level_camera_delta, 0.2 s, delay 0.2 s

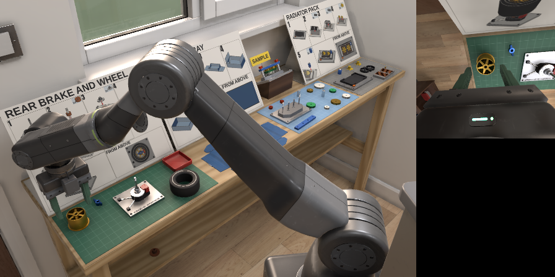R -358 679 689, 0 100 0, 75 0 66, 66. Camera 741, -2 57 82, 100 3 0

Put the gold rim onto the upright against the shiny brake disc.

R500525500
